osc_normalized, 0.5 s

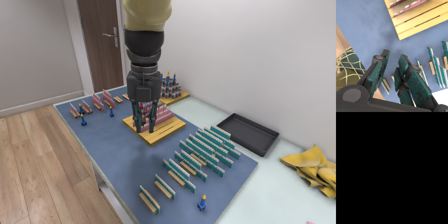R 594 -145 946, -1 0 -100, 30 -95 0, 22. Camera 232 -288 1229, 83 18 -53, 25 -97 6

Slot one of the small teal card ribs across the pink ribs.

[-0.365, -0.053, -0.014, 0.012, 0.002, 0.575, 0.61]
